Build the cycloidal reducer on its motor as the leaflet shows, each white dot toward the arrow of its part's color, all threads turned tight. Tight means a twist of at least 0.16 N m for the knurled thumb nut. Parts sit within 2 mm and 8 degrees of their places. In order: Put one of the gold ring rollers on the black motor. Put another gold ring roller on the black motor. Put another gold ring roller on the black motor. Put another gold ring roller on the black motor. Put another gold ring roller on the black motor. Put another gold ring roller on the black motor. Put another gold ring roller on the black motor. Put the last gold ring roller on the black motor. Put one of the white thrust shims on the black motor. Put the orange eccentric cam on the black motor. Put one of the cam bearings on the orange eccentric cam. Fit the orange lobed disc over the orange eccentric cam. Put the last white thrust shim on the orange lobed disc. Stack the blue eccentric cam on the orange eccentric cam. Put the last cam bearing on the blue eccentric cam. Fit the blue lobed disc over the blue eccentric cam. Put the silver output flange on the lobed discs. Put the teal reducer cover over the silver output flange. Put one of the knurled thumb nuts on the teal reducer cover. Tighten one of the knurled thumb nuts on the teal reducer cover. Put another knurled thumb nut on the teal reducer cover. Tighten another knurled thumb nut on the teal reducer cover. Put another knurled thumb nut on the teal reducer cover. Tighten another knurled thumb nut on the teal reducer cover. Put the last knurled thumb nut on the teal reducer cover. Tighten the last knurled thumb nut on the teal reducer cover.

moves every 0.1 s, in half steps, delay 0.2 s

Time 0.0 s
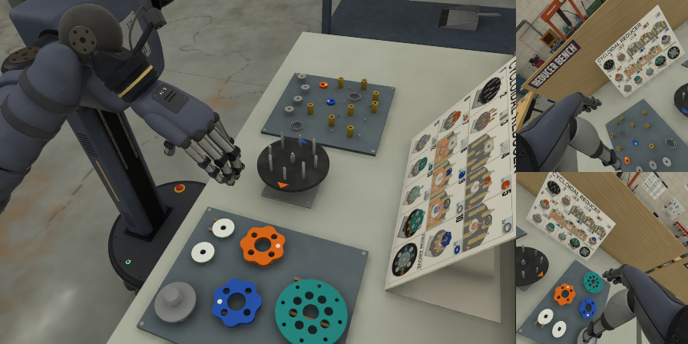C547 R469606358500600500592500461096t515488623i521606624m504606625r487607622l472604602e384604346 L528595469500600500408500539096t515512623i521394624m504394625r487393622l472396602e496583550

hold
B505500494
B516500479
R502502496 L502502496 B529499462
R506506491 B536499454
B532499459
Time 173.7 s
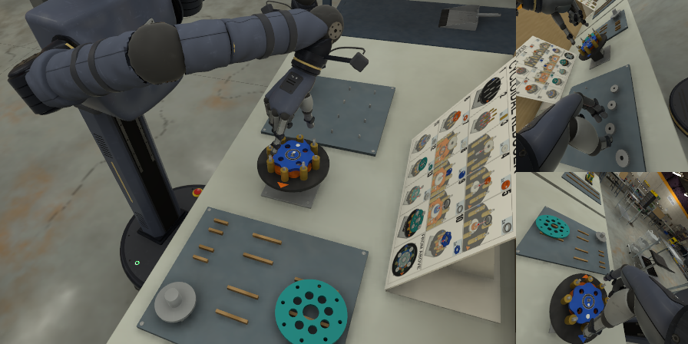C547 R504642407499600501426500433063t515493625i516600626m506543578r490540565l478539559e453581392 L517666492500600500493500600030t515475624i524431625m506431625r490460566l479461560e485609588

Rt500497499m500557525
Rm502532507
Rm502517500
hold
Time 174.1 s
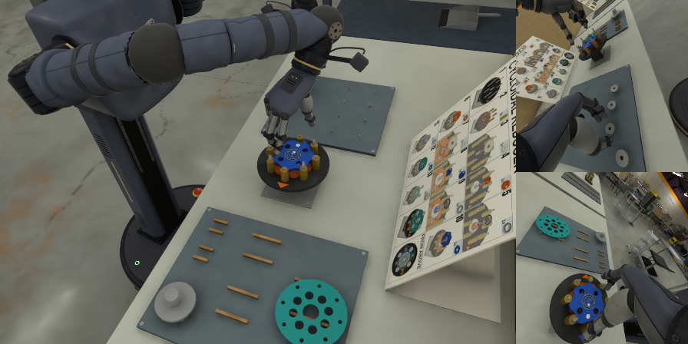C547 R504642407499600501426500433096t515488623i523602626m505597626r490540566l478539559e453581392 L517666492500600500493500600030t515475624i524431625m506431625r490460566l479461560e485609588

R500498500t500505501i500501500m500499500
R500484500499490501500t500514502i500493500m500488500
R499464499499476501500t500516501i500491500
R491456492500468500500t500512500i500491499m500489500
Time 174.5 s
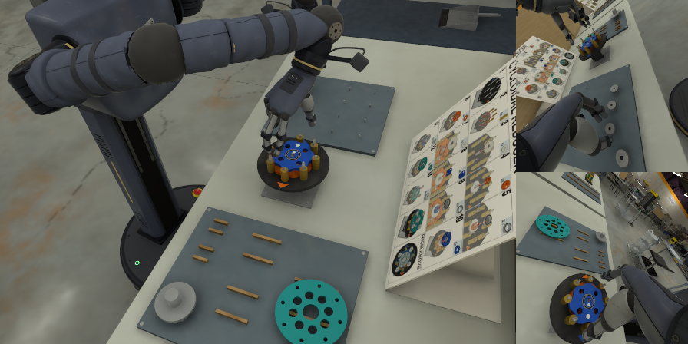C547 R504642407499600501427500432096t515491624i523601626m506603625r490540566l478539559e453580392 L517666492500600500493500600030t515475624i524431625m506431625r490460566l479461560e485609588

R483460481501464499500t500509500i500491500m500488500
R474476467500464500500t500512500i500489500m500488500e459454466
R468492458500464500500t500513500i500489500m500488500e452448467
R466502455500464500500t500510500i500490500m500488500e451460460
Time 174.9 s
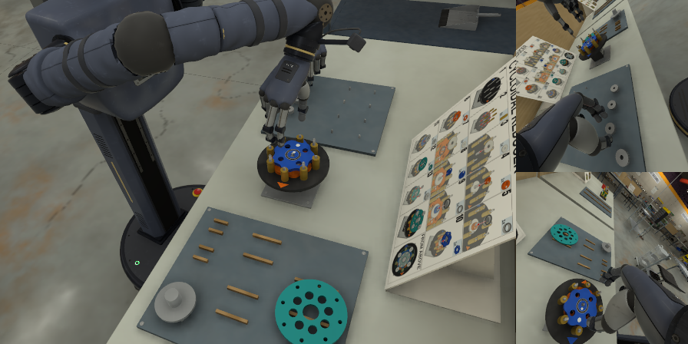C547 R502634404499600500445500416064t515508625i523588626m506586626r490540566l478539559e447572387 L517666492500600500493500600030t515475624i524431625m506431625r490460566l479461560e485609588

R466504458500464500500t500508500i500490500m500495500e452476452
R464506457500464500500t500502500i500495500m500494500e452484449
R466506456500464500500t500503500i500496500
R466506456500464500500t500503499i500497499m500496499r500500499
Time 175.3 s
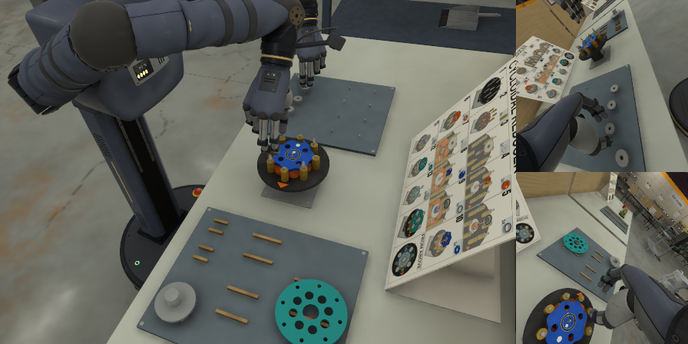C547 R495634395499600500469500405039t515521625i523574626m506575626r490540566l478539559e436565377 L517666492500600500493500600030t515475624i524431625m506431625r490460566l479461560e485608588

R466506458500462500500t500501500i500498500m500499500r500501500
R466508458499464501500
R466510456499464501500
R467510457500464500500
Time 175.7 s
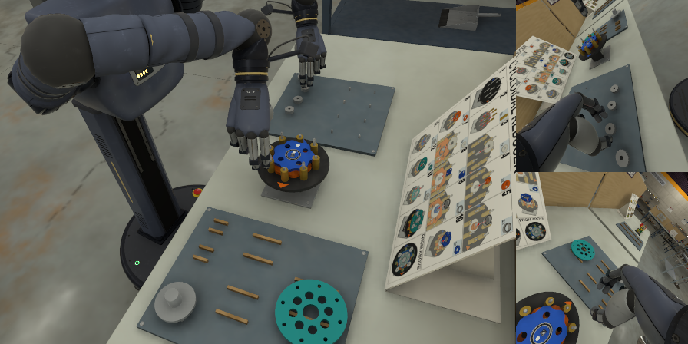C547 R488636386499600500497500400033t515523624i523571625m506571625r490540566l478539559e424565366 L517666492500600500493500600030t515475624i524431625m506431625r490460566l479461560e485608588

R466510458500464500500r500499500
R466512458500464500500
R466512458500464500500
R467512457500464500500
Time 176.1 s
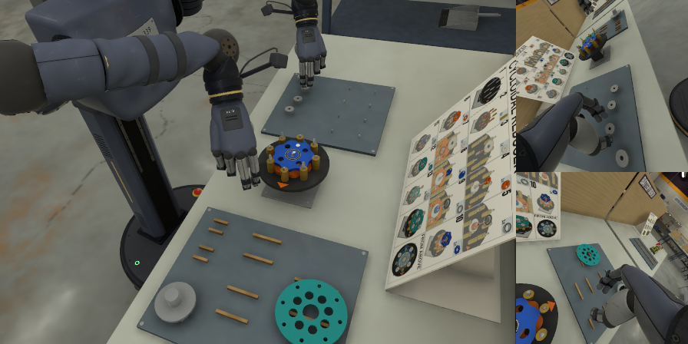C547 R479638375499600499527500404034t515522625i523571626m506571626r490540566l478539559e409568355 L517666492500600500493500600030t515475624i524431625m506431625r490460566l479461560e485608588

R467510457500464500500
R464512457500464500500
R464512457500464500500
R466512458500462500500
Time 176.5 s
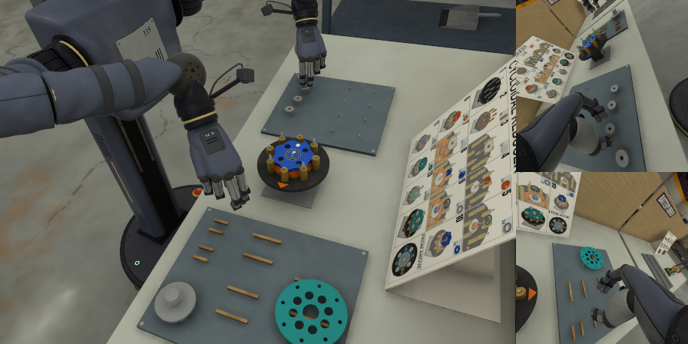C547 R473640367499600499549500413034t515522625i523571626m506571626r490540566l478539559e391575347 L517666492500600500493500600030t515475624i524431625m506431625r490460566l479461560e485608588

R466512458500462500500
R467512457500464500500
R467510457500464500500
R467510457500464500500
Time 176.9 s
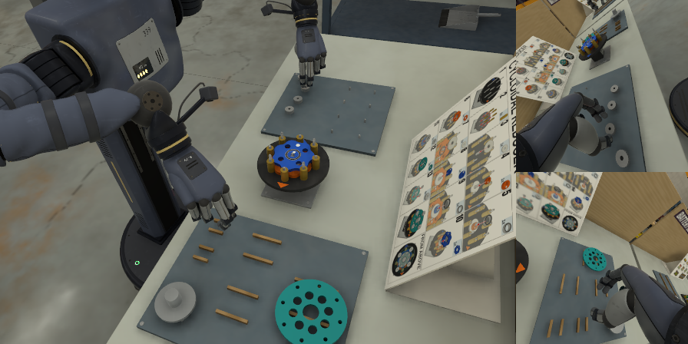C547 R466643358499600499572500430034t515522625i523571626m506571626r490540566l478539559e372585343 L517666492500600500493500600030t515475624i524431625m506431625r490460566l479461560e485608588

R466512458500464500500e426564504
R466512458500464500500
R466512456500462500500
R467510457500462500500
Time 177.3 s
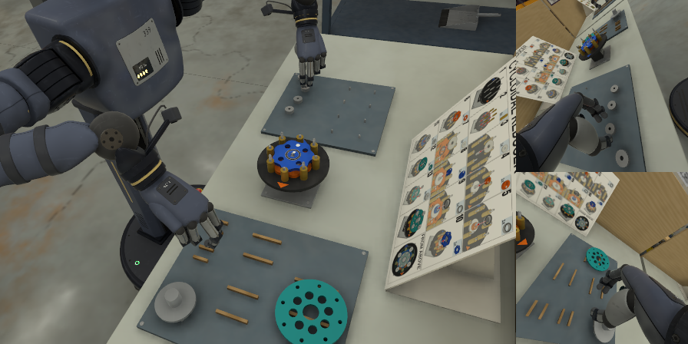C547 R459646349500600499588500452034t515522625i523571626m506571626r490540566l478539559e356598344 L517666492500600500493500600030t515475624i524431625m506431625r490460566l479461560e485609588

R466512458500464500500
R466512458500464500500
R467516457500462500500
R472524463500462500500
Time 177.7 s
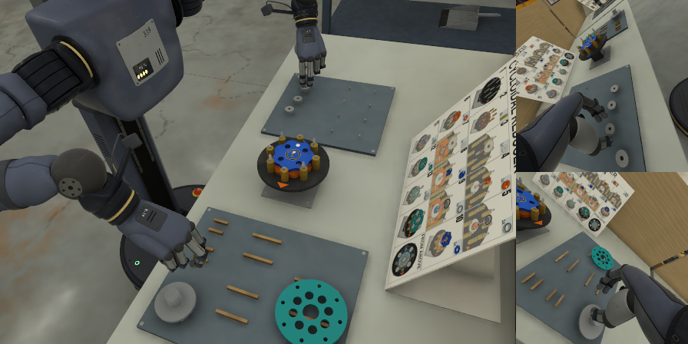C547 R450648339500600500598500480034t515522625i523571626m506571626r490540566l478539559e347605347 L517666492500600500493500600030t515475624i524431625m506431625r490460566l479461560e485609588

R476534470500462500500
R486538481500466500500
R493536493500470500500
R499526499500480500500
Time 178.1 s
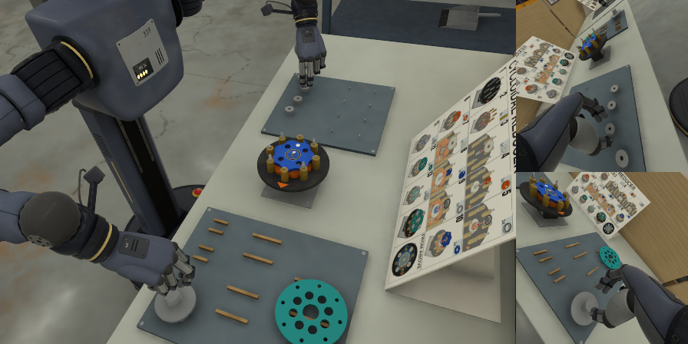C547 R445654333500600500600500505034t515522625i523571626m506571626r490540566l478539559e345607348 L517666492500600500493500600030t515475624i524431625m506431625r490460566l479461560e485609588

R500514500 L500500500
R500506500
hold
hold
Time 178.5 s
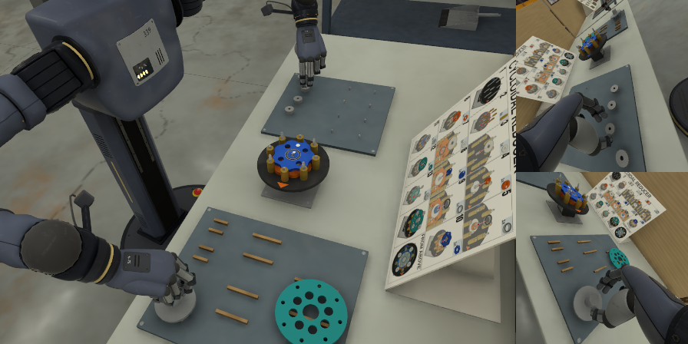C547 R445659332500600500599500516034t515522625i523571626m506571626r490540566l478539559e346607347 L517666492500600500493500600030t515475624i524431625m506431625r490460566l479461560e485609588

R501516501
R503532503
R501536501
R500528500
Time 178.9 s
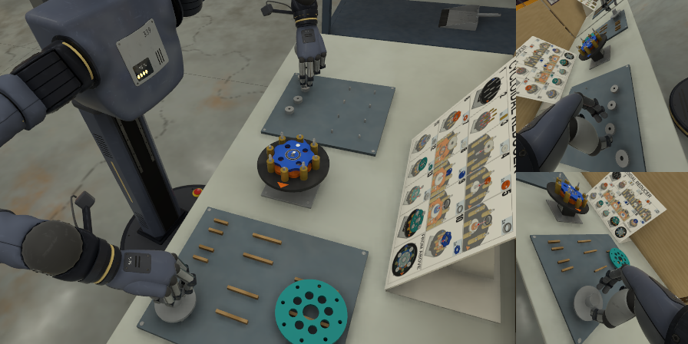C547 R445662333500600500599500516034t515522625i523571626m506571626r490540566l478539559e346607347 L517666492500600500493500600030t515475624i524431625m506431625r490460566l479461560e485609588

R500514500
hold
hold
Rt500505500i500495500m500495500
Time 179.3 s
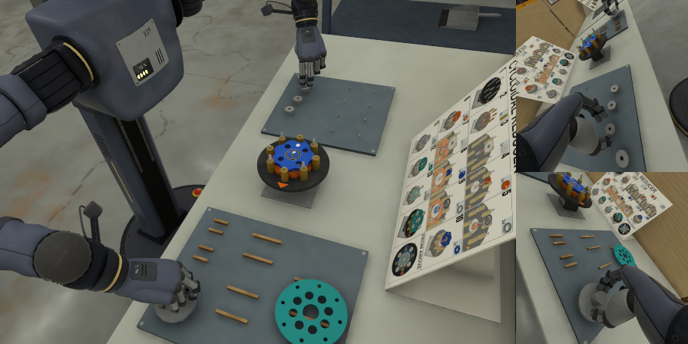C547 R446666333500600500599500516034t515522625i523571626m506571626r490540566l478539559e347607347 L517666492500600500493500600030t515475624i524431625m506431625r490460566l479461560e485609588

R500500500500498500500t500506500i500494500
Rt500506500i500494500m500494500
Rt500506500i500494500m500494500
Rt500505500i500494500m500494500
Rt500501499i500498499m500499499
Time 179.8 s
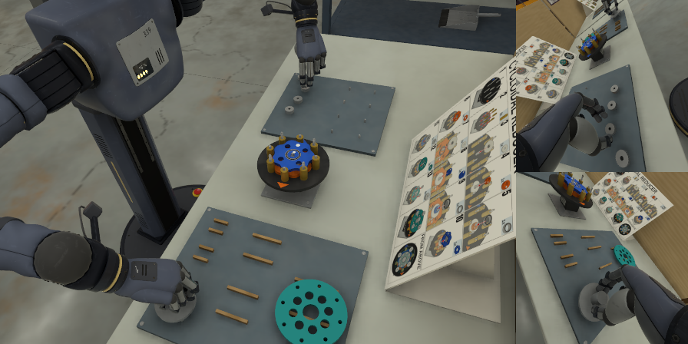C547 R446666333500600500599500517022t515528625i523565626m506565626r490540566l478539559e347607347 L517666492500600500493500600030t515475624i524431625m506431625r490460566l479461560e485609588

Rt500509497i500496498m500496498r500501499
R499500499t501517494i499493497m500493496r500500497l501500497
Rt502522493i498490497m499490496
Rt502520494r500500497
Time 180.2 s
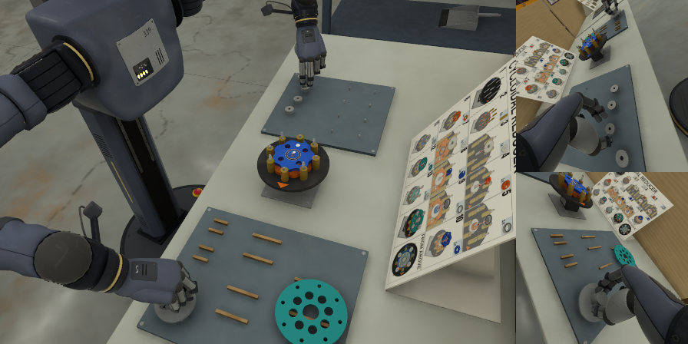C547 R446666333500600500599500517019t515529624i524563625m506564625r490540565l478539559e347607347 L517666492500600500493500600030t515475624i524431625m506431625r490460566l479461560e485609588

Rr500500497l501500498
Ri499490497r500500497l501500498
Rr500500497l500500498
R500496500r500500497l500500498
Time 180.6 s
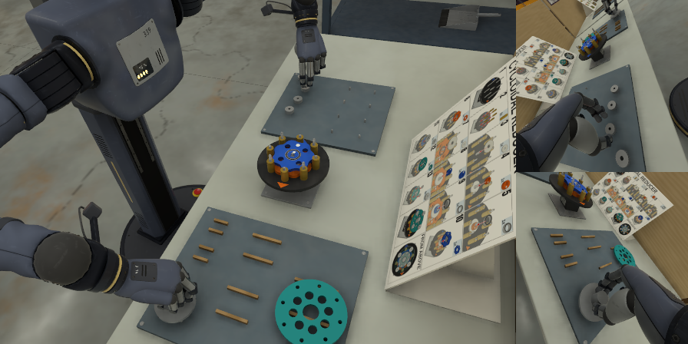C547 R445666332500600500599500517018t515530624i523563625m505563625r490540562l479539556e347607347 L517666492500600500493500600030t515475624i524431625m506431625r490460566l479461560e485609588

R501478501
R501458501r500501498l500501498
R504434504503496503500
R511418512507492505500
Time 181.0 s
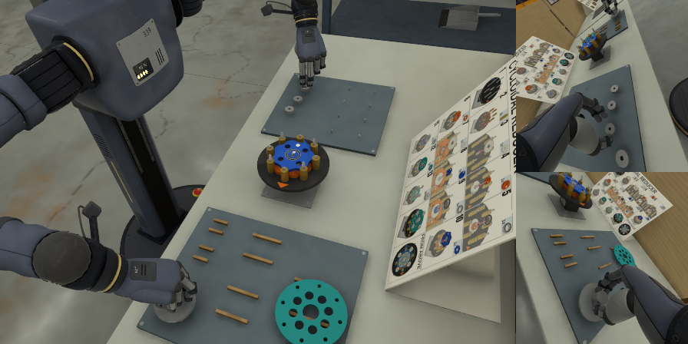C547 R446662332500600500599500517017t515530624i524563625m505563625r490540558l479540553e346607347 L517666492500600500493500600030t515475624i524431625m506431625r490460566l479461560e485609588

R529420533511488506500r500501499l500501499
R544434555515484508500
R556452568515482508500
R562466576515484508500r499501499l500501499e569458484
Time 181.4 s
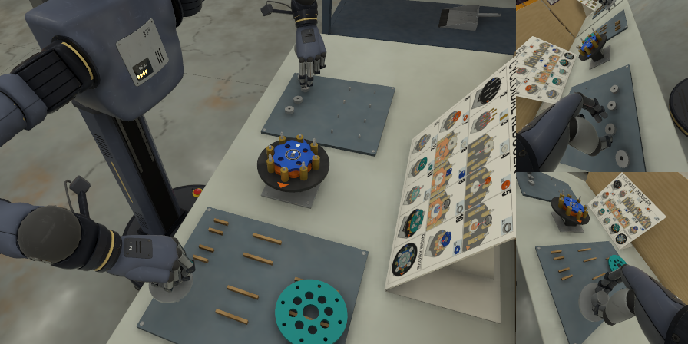C547 R449647338496600506597502524017t515530624i524563625m505563625r490541557l478541552e354602345 L517666492500600500493500600030t515475624i524431625m506431625r490460566l479461560e485609588

R563472580517484507500e574458487
R562470579515484505500e576462492
R561474577515484505500e575472494
R559474573514486504500e574476499
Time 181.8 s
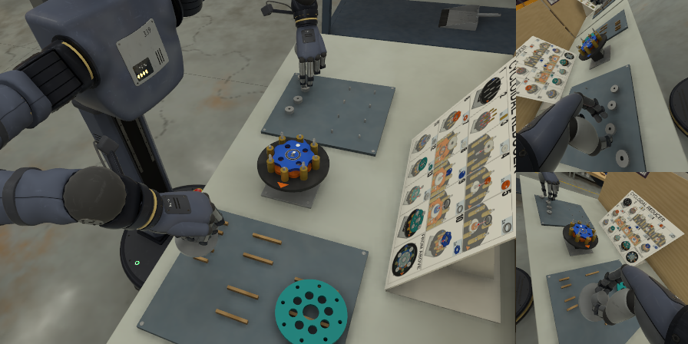C547 R462640354489598517593504536017t515530624i524563625m505563625r490542556l478542551e369593342 L517666492500600500493500600030t515475624i524431625m506431625r490460566l479461560e485609588

R553478565514488504500e565482501
R545480556513490502500e556484503
R533484543510492502500
R522488528507494502500
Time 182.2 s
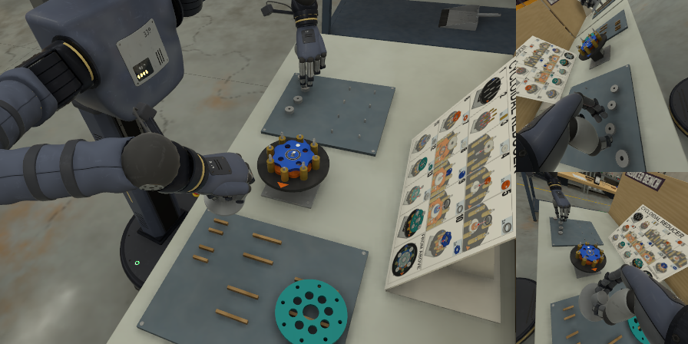C547 R474634370484595525589503546017t515530624i524563625m505563625r490542556l478542551e384589342 L517666492500600500493500600030t515475624i524431625m506431625r490460566l479461560e485609588

R512494516
R505496509
R501498504501500499500
hold
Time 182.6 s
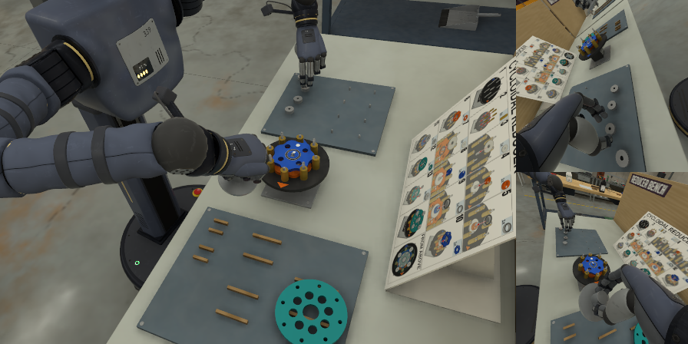C547 R479632375482594528587502549017t515530624i524563625m505563625r490542556l478542551e389588342 L517666492500600500493500600030t515475624i524431625m506431625r490460566l479461560e485609588

R499500499
hold
hold
hold
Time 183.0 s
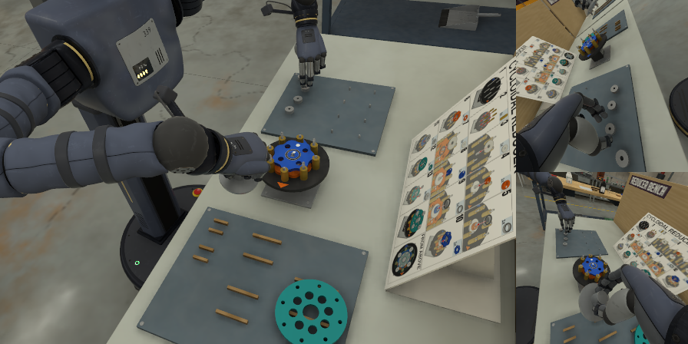C547 R479632376482594529587501549017t515530624i524563625m505563625r490542556l478542551e389588342 L517666492500600500493500600030t515475624i524431625m506431625r490460566l479461560e485609588

R510498515496504498500
R524498533492510497500
R538496552486514496500e528466513
R550496565482518495500e541450522
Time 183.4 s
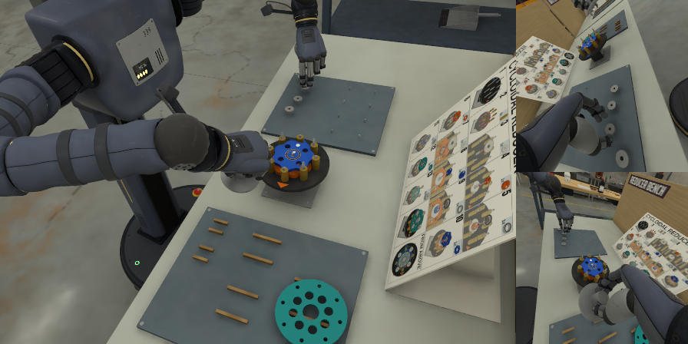C547 R481632379484595527589502546017t515530624i524562625m505563625r490542556l478542551e390587343 L517666492500600500493500600030t515475624i524431625m506431625r490460566l479461560e485609588

R558496577479522492500e552440531
R560496580479524489500e558432542
R559496579479522489500e563424553
R555502574479522489500e566424565
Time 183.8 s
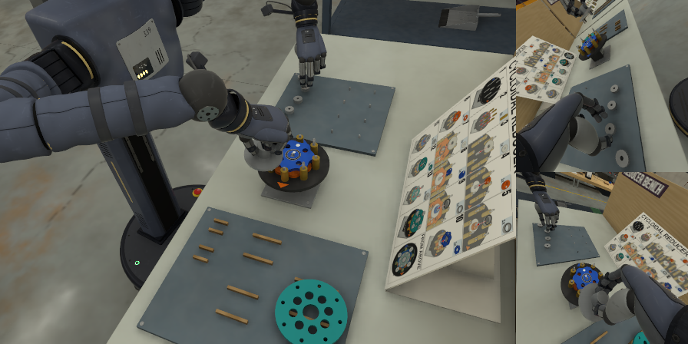C547 R493632393492599515595503532017t515530624i524562625m505563625r490542556l478542551e401574349 L517666492500600500493500600030t515475624i524431625m506431625r490460566l479461560e485609588

R542520559482518489500
R527538540486514491500e544472541
R513540518495510494500t501519494i498489497m501490496r500501500e530496519
R503534503e517506504
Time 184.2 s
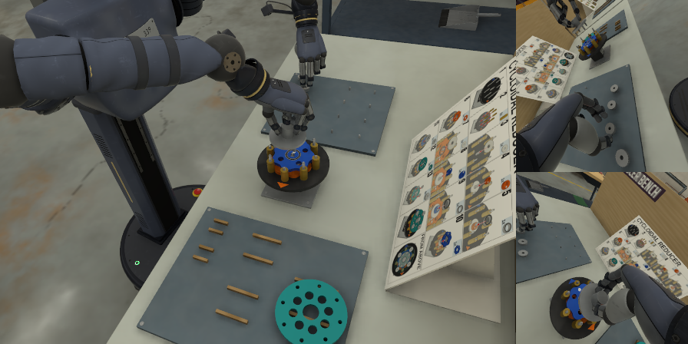C547 R503636406500600502598499519017t515530624i524562625m505563625r490542556l478542551e413563361 L517666492500600500493500600030t515475624i524431625m506431625r490460566l479461560e485609587

R499520499499500499500
R499510499
R501502501
hold
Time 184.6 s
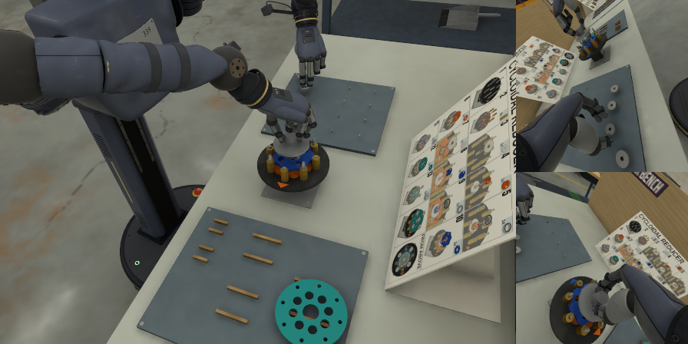C547 R503641406501600501598498517018t515530624i524562626m507563625r490543556l478542551e415564361 L517666492500600500493500600030t515475624i524431625m506431625r490460566l479461560e485608588

hold
hold
hold
R500500500503500500500
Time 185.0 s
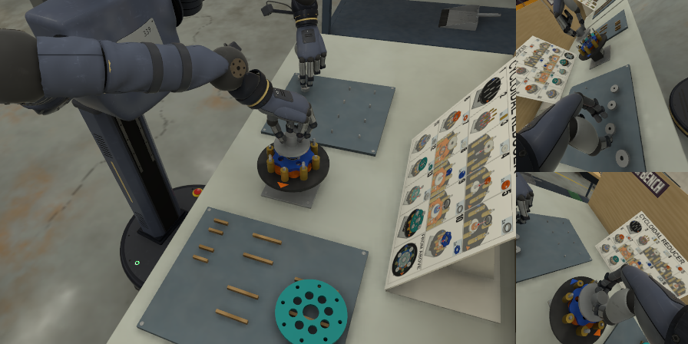C547 R504641406501600501598498517018t515530624i524562626m507563625r490543556l478542551e416564361 L517666492500600500493500600030t515475624i524431625m506431625r490460566l479461560e485608588

R501502499
R501508499
R499510499
R497512500e503512495
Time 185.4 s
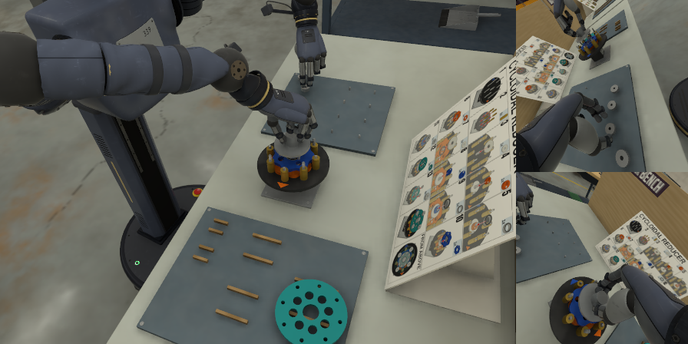C547 R504642406501600502598498517018t515530624i524562626m507563625r490543556l478542551e416565361 L517666492500600500493500600030t515475624i524431625m506431625r490460566l479461560e485608588

R500510500t503519494i498490496e503514492
R500510500e503512495
R500510500e503510495
R499512501e503512495
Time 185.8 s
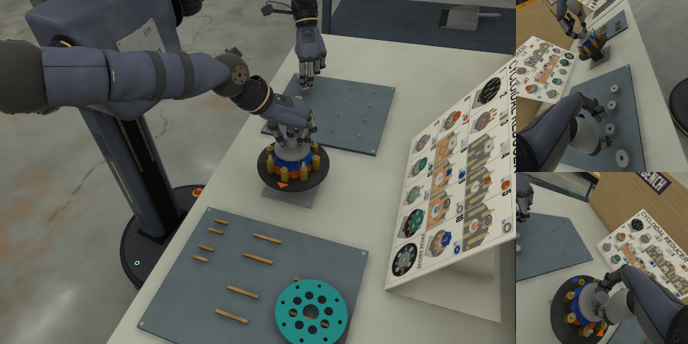C547 R504645406501600502598498517018t516530624i524562625m507563625r490543556l478542551e416567360 L517666492500600500493500600030t515475624i524431625m506431625r490460566l479461560e485609588

R499510501e504510496
R500510500
R500510500
R500512500
